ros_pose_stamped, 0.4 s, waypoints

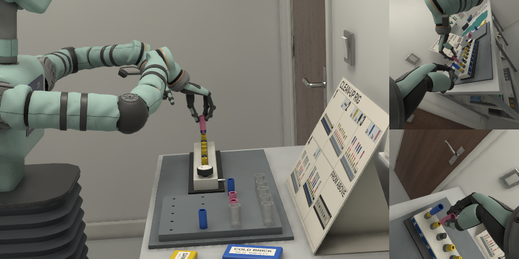R 537 114 137, 6 2 -100, 95 31 7, 10, tips 12 28 105, 20 49 107, 6 51 105. L 428 288 145, 17 -20 -97, -62 74 -26, 0, tips 28 -65 80, 24 -92 102, 5 -34 53. Base. Camera 549 -1659 576, -2 97 -26, 100 0 -7
right_pose: {position: {x: 0.5371, y: 0.1141, z: 0.1372}, orientation: {x: 0.588, y: 0.808, z: 0.025, w: 0.021}}
right_gripper: {position: 0.0099}
right_thumb: {thumb_x: 0.0120, thumb_y: 0.0277, thumb_z: 0.1052}
right_index: {index_x: 0.0203, index_y: 0.0493, index_z: 0.1066}
right_middle: {middle_x: 0.0057, middle_y: 0.0513, middle_z: 0.1053}
left_pose: {position: {x: 0.4285, y: 0.2877, z: 0.1445}, orientation: {x: -0.339, y: 0.932, z: -0.123, w: 0.044}}
left_gripper: {position: 0.0000}
left_thumb: {thumb_x: 0.0277, thumb_y: -0.0655, thumb_z: 0.0796}
left_index: {index_x: 0.0242, index_y: -0.0922, index_z: 0.1021}
left_middle: {middle_x: 0.0045, middle_y: -0.0336, middle_z: 0.0535}
base: {forward: 0.0000, left: 0.0000, turn_left: 0.000}

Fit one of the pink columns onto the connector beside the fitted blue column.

right_pose: {position: {x: 0.5373, y: 0.1136, z: 0.1270}, orientation: {x: 0.588, y: 0.808, z: 0.025, w: 0.021}}
right_gripper: {position: 0.0000}
right_thumb: {thumb_x: 0.0140, thumb_y: 0.0390, thumb_z: 0.1021}
right_index: {index_x: 0.0193, index_y: 0.0424, index_z: 0.1045}
right_middle: {middle_x: 0.0056, middle_y: 0.0487, middle_z: 0.1044}
left_pose: {position: {x: 0.4287, y: 0.2877, z: 0.1444}, orientation: {x: -0.339, y: 0.932, z: -0.123, w: 0.044}}
left_thumb: {thumb_x: 0.0278, thumb_y: -0.0664, thumb_z: 0.0793}
left_index: {index_x: 0.0244, index_y: -0.0921, index_z: 0.1020}
left_middle: {middle_x: 0.0045, middle_y: -0.0341, middle_z: 0.0532}
